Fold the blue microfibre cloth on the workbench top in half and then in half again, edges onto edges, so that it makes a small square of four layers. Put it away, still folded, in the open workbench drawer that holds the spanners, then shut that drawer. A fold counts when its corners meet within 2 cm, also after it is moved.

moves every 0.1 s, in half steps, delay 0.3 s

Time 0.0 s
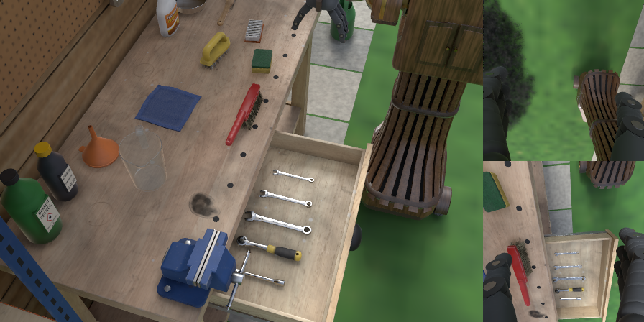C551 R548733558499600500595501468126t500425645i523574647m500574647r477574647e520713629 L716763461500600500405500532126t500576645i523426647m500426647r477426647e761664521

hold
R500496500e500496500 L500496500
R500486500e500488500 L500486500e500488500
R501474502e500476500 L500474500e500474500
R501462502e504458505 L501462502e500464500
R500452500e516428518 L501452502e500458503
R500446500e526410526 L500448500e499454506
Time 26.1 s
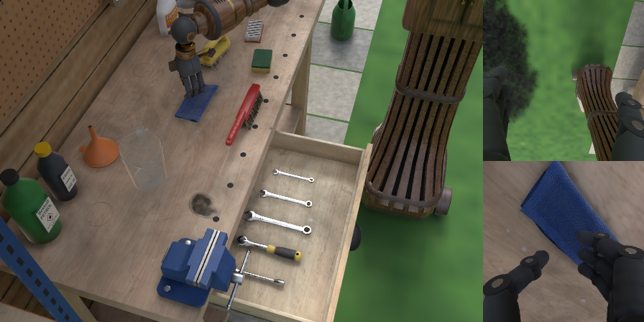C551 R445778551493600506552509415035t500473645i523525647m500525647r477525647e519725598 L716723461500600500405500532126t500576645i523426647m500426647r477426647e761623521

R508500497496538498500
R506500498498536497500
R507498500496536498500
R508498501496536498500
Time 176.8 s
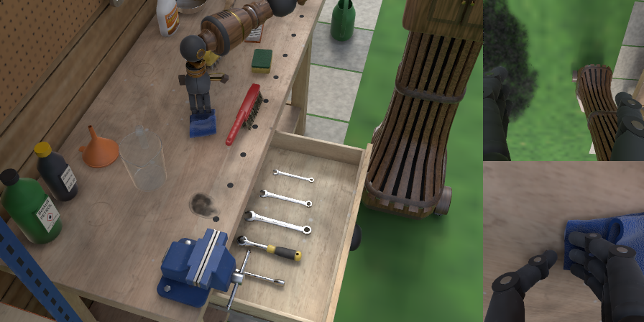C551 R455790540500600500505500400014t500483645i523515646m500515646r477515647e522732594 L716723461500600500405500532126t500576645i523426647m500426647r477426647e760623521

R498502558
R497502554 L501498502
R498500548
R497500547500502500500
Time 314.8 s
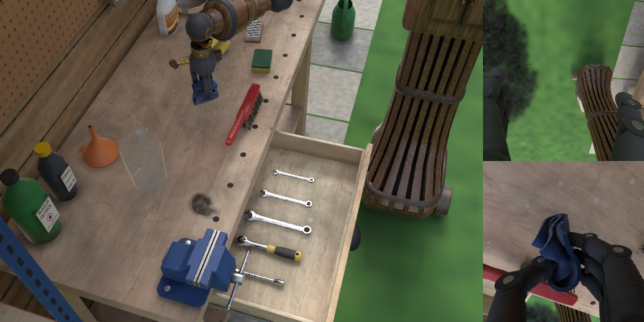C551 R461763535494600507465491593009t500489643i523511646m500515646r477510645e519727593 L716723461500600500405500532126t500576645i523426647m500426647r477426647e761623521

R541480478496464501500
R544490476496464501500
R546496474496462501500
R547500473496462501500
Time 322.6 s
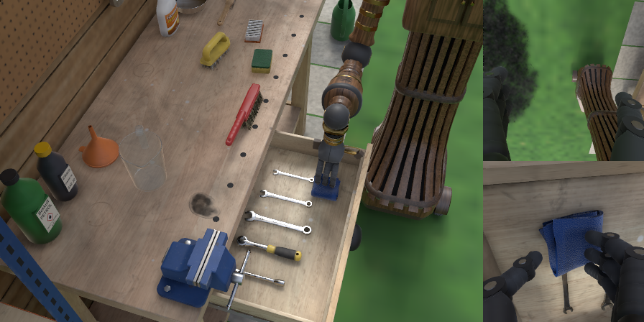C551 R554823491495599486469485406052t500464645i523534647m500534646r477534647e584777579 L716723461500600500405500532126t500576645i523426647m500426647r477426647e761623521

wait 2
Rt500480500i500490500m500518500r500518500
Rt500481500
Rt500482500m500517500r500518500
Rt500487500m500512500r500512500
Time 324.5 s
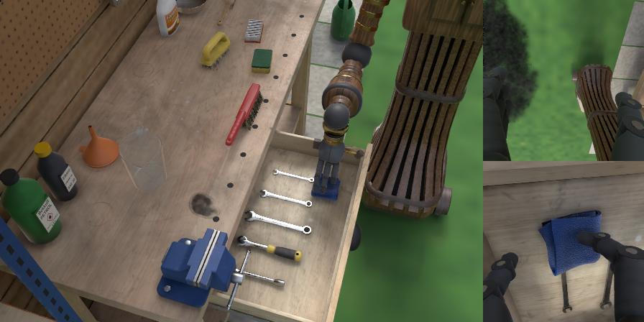C551 R554823491495599486468485406118t500433645i523525646m500568647r477568646e584777579 L716723461500600500405500532126t500576645i523426647m500426647r477426647e761623521

R495510479509500496500
R499512491
R499514498
R500514500
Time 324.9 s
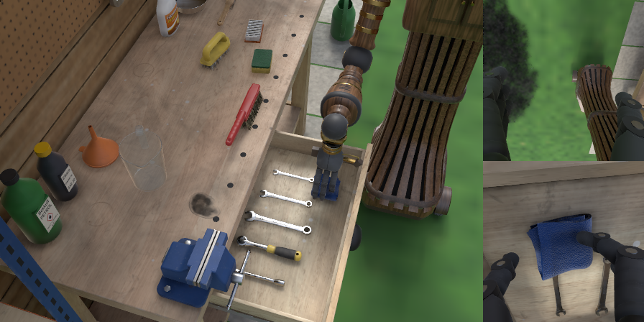C551 R552824485498600494468494405117t500434645i523525646m500569647r477569646e583774569 L716723461500600500405500532126t500576645i523426647m500426647r477426647e761623521

R500508500
R500504500
hold
hold
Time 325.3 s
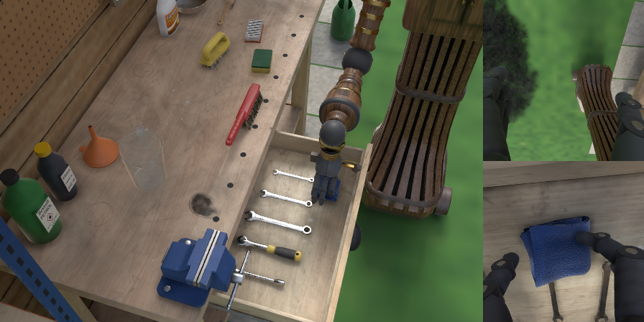C551 R552827484499600496468496405117t500434645i523525646m500569647r477569646e583773566 L716723461500600500405500532126t500576645i523426647m500426647r477426647e761623521

R500498503
R501498504
R501500504
R500500507
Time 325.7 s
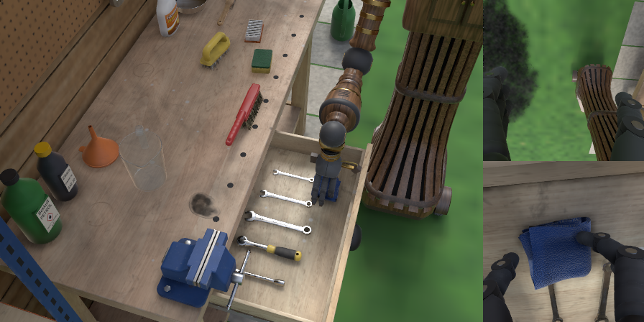C551 R552828484499600496468496405117t500434645i523524646m500569647r477569646e583773566 L716723461500600500405500532126t500576645i523426647m500426647r477426647e761623521

R500500507
R501500509
R500500507
R500500507
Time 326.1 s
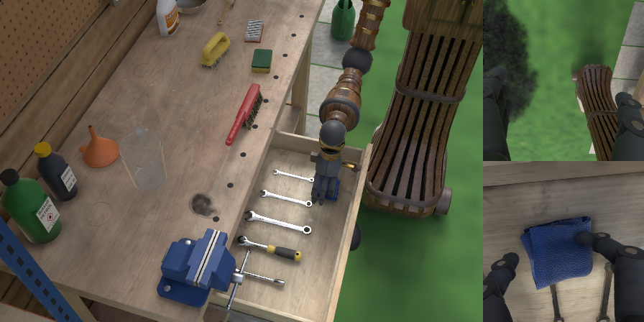C551 R552828485499600496468496405117t500434645i523525646m500569647r477569646e583774567 L716723461500600500405500532126t500576645i523426647m500426647r477426647e761623521

hold
R500500503
hold
hold
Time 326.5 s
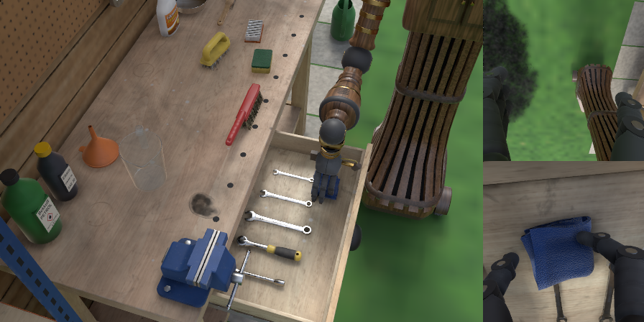C551 R552828486499600496468496405117t500434645i523525647m500569647r477569646e583774569 L716723461500600500405500532126t500576645i523426647m500426647r477426647e761623521

hold
R500492500
R500486500
hold
R501496502
hold
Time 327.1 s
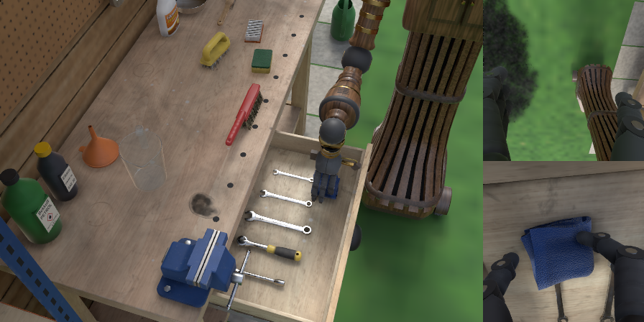C551 R552827487499600496468496405117t500434645i523525647m500569647r477569646e583774569 L716723461500600500405500532126t500576645i523426647m500426647r477426647e761623521

hold
R500490500t500508500i500498500m500496500r500495500
R500482500t500517500m500488500r500487500
R502480506503498500500r500487500
R505486514504498499500t500513500m500489500r500488500
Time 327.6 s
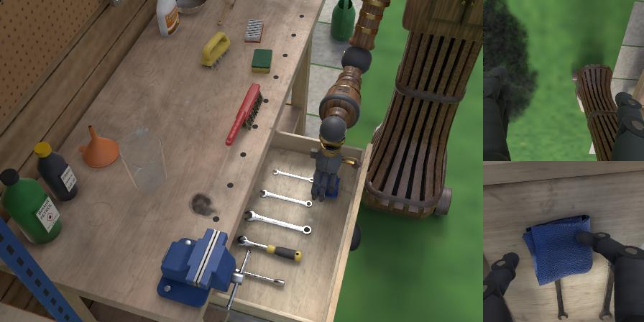C551 R552826487499600496468496405117t500434645i523525647m500569647r477569646e583774569 L716723461500600500405500532126t500576645i523426647m500426647r477426647e761623521

R506490515506498498500t500508500m500489500r500487500
R506492515506498498500t500507500m500489500r500487500
R506496515506498498500t500508500m500489500r500488500
R507502517506498498500t500509500m500489500r500488500
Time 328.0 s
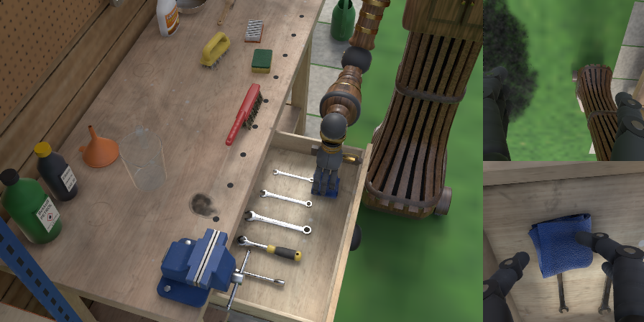C551 R553823488499600497469497405093t500448645i523523646m500558647r477557646e583774569 L716723461500600500405500532126t500576645i523426647m500426647r477426647e761623521

R506508515506498498500t500509500m500488500r500488500
R505512514506498498500t500511500m500488500r500488500
R504516509t500512500m500488500r500488500
R504518505t500512500m500488500r500488500
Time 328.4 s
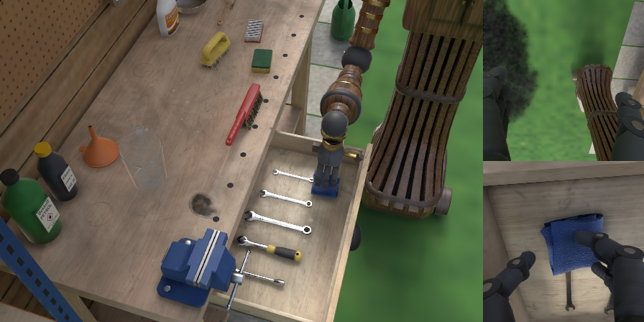C551 R554822491500600502470502405070t500457645i523523646m500544647r477541646e583775570 L716723461500600500405500532126t500576645i523426647m500426647r477426647e761623521

R501520502t500511500m500489500r500495500
R500518500t500506500m500494500r500495500
R500510500t500504499i500498500m500498499r500499500
Rt500511497i500493499m500495499r500493499
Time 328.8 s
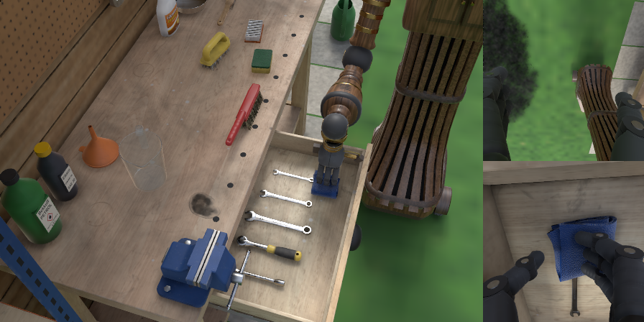C551 R555825494501600505471505404044t500468645i523523646m500530647r477528646e584775571 L716723461500600500405500532126t500576645i523426647m500426647r477426647e761623521

Rt500502500i500501500m500498500r500499500
Rm500498500r500499500
hold
Ri500504501r500501501
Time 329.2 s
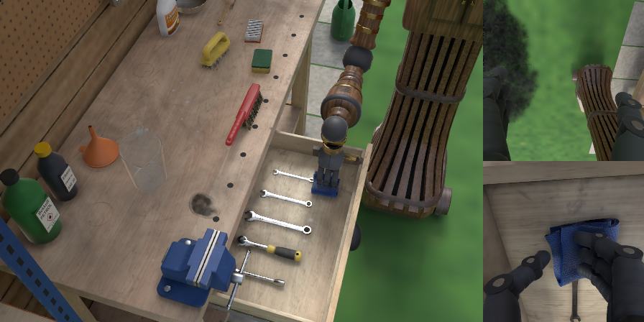C551 R555828493501600504471505404031t500476645i523521646m500524646r477523646e584775571 L716723461500600500405500532126t500576645i523426647m500426647r477426647e761623521

Rt500503500i500499501m500496500r500498501
R500504500t500505500i500496500m500495500r500496500
R500506500t500505500i500495500r500495500
Rt500505500i500495500m500495500r500494500
Rt500505500i500495500m500495500r500495500
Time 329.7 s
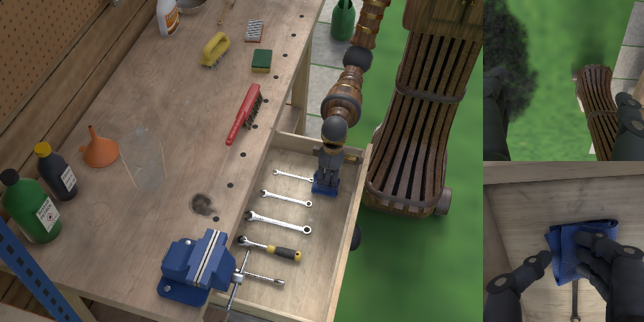C551 R555828494501600504471505404028t500477645i523522647m500523646r477522647e584775571 L716723461500600500405500532126t500576645i523426647m500426647r477426647e761623521

Rt500505500i500495500m500495500r500495500
Rt500505500i500495500m500495500r500495500
Rt500505500i500495500m500495500r500495500
Rt500505500i500495500m500495500r500495500
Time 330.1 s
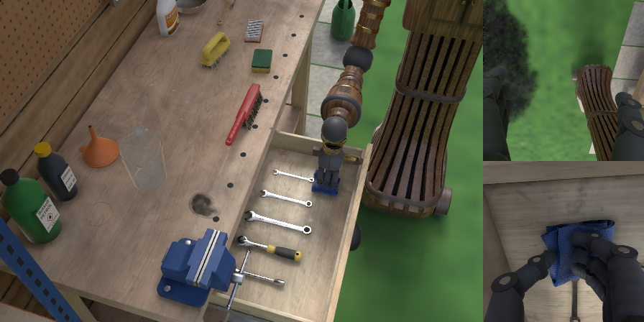C551 R555828493501600504471504404017t500482645i523517647m500517647r477516647e584775571 L716723461500600500405500532126t500576645i523426647m500426647r477426647e761623521

Rt500506500i500495500m500494500r500495500
Rt500506500i500495500m500494500r500495500
Rt500506499i500495500m500493499r500494500
Rt500507499i500494500m500492499r500494500
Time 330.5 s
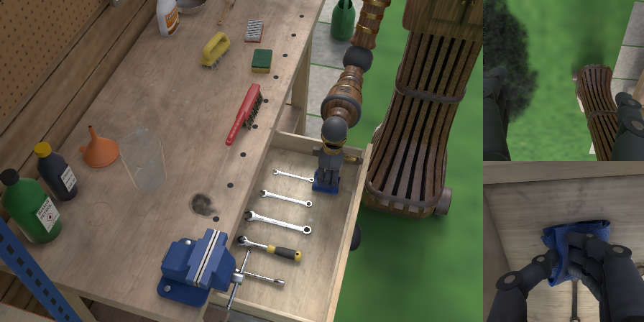C551 R555828493501600504471504404009t500487645i523512647m500513647r477512647e584775571 L716723461500600500405500532126t500576645i523426647m500426647r477426647e761623521

Rt500502499i500494500m500496499r500494500
Ri500494499r500493499
Rt500506498i500498499m500494498r500497499
Rt500510496i500497498m500493497r500497498
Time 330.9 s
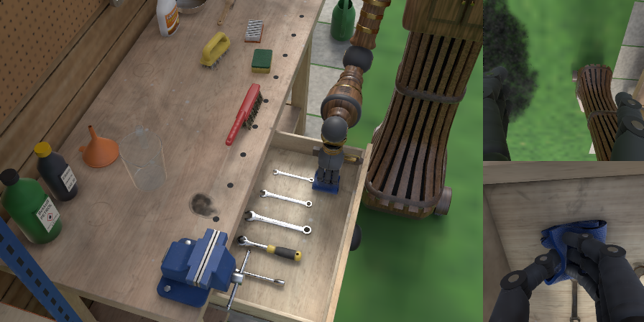C551 R555828493501600504471504404004t500489646i523507647m500511648r477507647e584775571 L716723461500600500405500532126t500576645i523426647m500426647r477426647e761623521

Rt500512496i500497498m500492497r500497498
hold
Rt500510496
Ri500502500r500502500
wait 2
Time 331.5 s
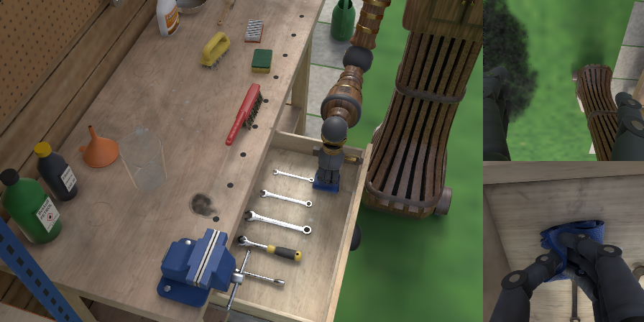C551 R555828493501600504471505404003t500491646i523504646m500511648r477504647e584775571 L716723461500600500405500532126t500576645i523426647m500426647r477426647e761623521

Ri500502500r500502500
hold
Ri500502500r500502500
Ri500502500
Ri500503500r500502500
hold
Ri500503501r500502500
Ri500504501r500502500
Rr500503500
hold
Rr500503501
R500498500r500503501
R499490498
R499486498
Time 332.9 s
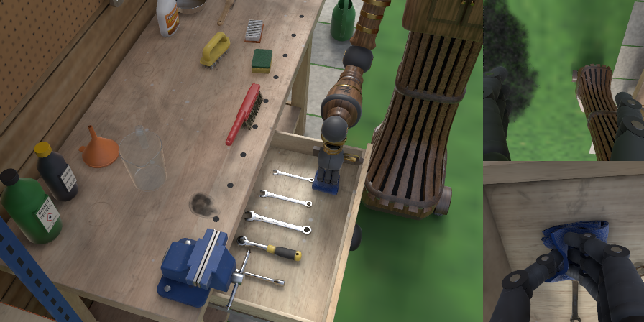C551 R555828494501600504471505404002t500491646i523510646m500511648r477508646e584775571 L716723461500600500405500532126t500576645i523426647m500426647r477426647e761623521

R499484498
R499488498
hold
hold
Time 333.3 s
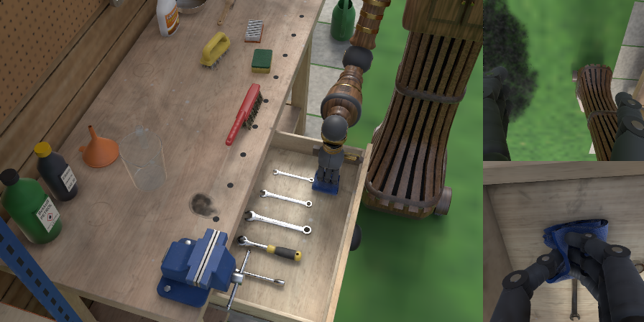C551 R555826493501600504471505404002t500492646i523511646m500512649r477510646e584775571 L716723461500600500405500532126t500576645i523426647m500426647r477426647e761623521

hold
R499492498503500500500
R498486497504500499500
R496484495503500498500
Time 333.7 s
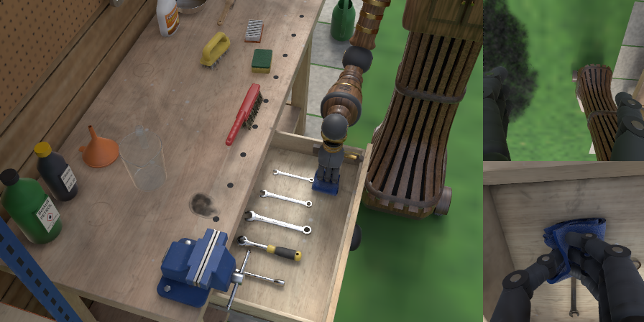C551 R555825493501600504471505404002t500492646i523511646m500512649r477511646e583775571 L716723461500600500405500532126t500576645i523426647m500426647r477426647e761623521

R496486495503500498500
hold
hold
hold
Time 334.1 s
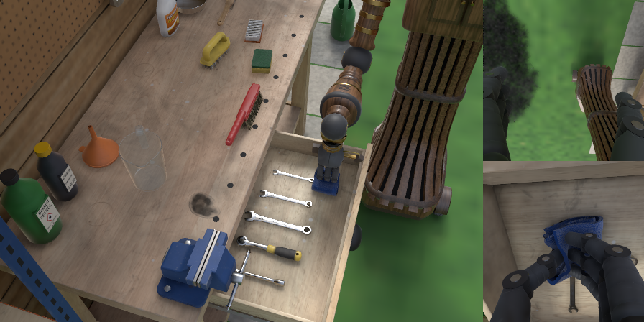C551 R554822492502600507471507405002t500492646i523511646m500512649r477511646e583774569 L716723461500600500405500532126t500576645i523426647m500426647r477426647e761623521

hold
R499500491498502501500
R494502482497502502500
R495504479494504502500
R496506481494504502500
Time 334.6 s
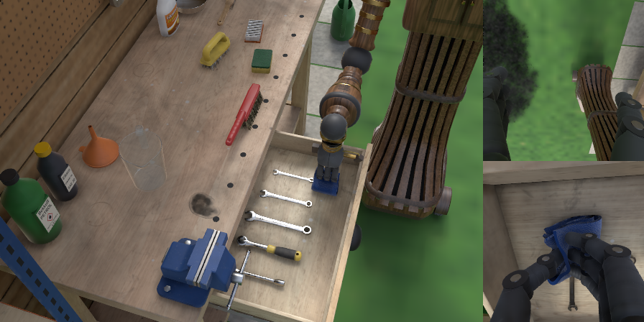C551 R554822492502600507471508405002t500492646i523511646m500512649r477511646e582774568 L716723461500600500405500532126t500576645i523426647m500426647r477426647e761623521

R495510486492502503500
R497512492492502503500
R500516500491500501500
R502516503491500501500
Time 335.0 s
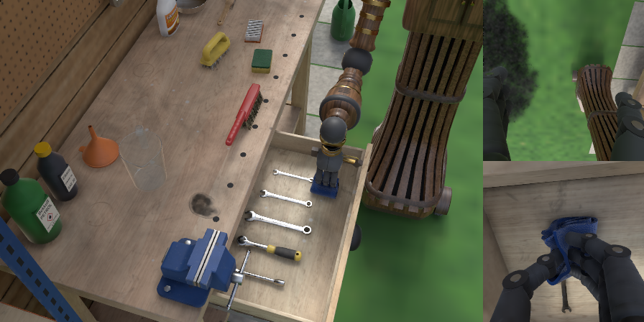C551 R553823487501600504468504405002t500492646i523511646m500512649r477511646e582773566 L716723461500600500405500532126t500576645i523426647m500426647r477426647e761623521

R502518506492500503500
R502516506494500502500
R502510503
R501506502
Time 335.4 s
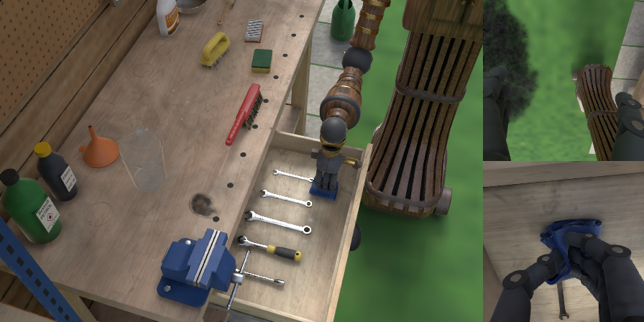C551 R553826487499600497468497405002t500492645i523511646m500512649r477511646e583774568 L716723461500600500405500532126t500576645i523426647m500426647r477426647e761623521

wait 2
Rt500494499m500500497r500501500
Rt500484499i500510500m500509497r500510500
Rt500472498i500521500m500519497r500521500
Rt500470497i500525499m500524497r500525499
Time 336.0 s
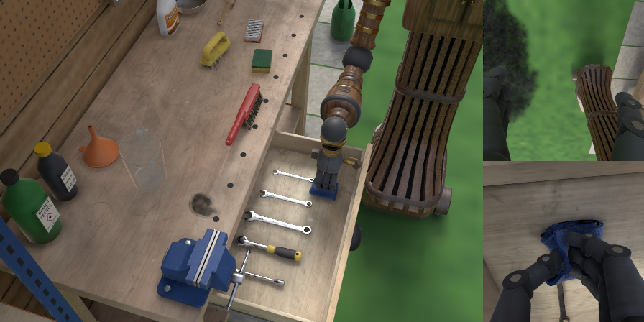C551 R553828488498600495468495405002t500492645i523511646m500512649r477511646e584775571 L716723461500600500405500532126t500576645i523426647m500426647r477426647e761623521

Rt500474497i500523499m500522498r500523499
Rt500493500i500516499m500515499r500517499
Rt500503501m500502501
Rt500507502i500504500m500494502r500504500
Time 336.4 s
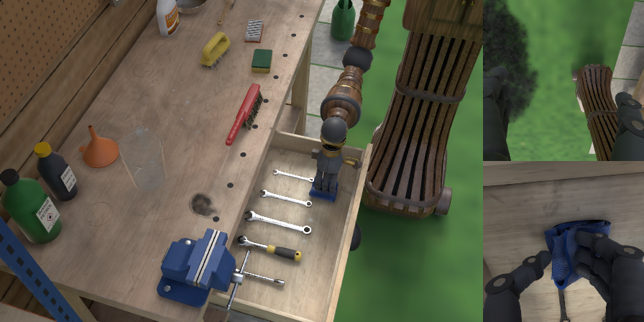C551 R553828488499600495468495405036t500472644i523526646m500526645r477526646e584775571 L716723461500600500405500532126t500576645i523426647m500426647r477426647e761623521

Ri500500501m500492502r500500501
Rt500503501i500497501m500492502r500497501
Ri500495501m500493501r500495501
Ri500494501r500494501
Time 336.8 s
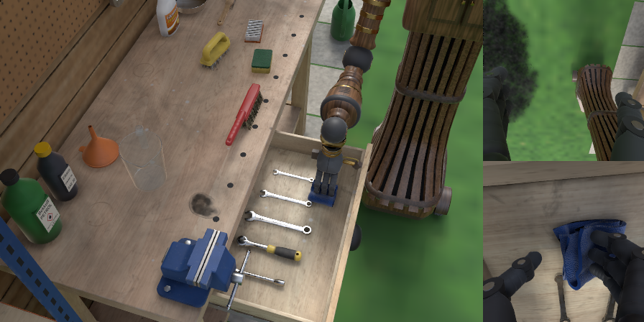C551 R553828488499600495468495405054t500465644i523540645m500537645r477541645e584775571 L716723461500600500405500532126t500576645i523426647m500426647r477426647e761623521

Ri500493501m500495500r500494501
Ri500494501m500496500r500494501
Ri500494500r500495500
R500502503r500496500
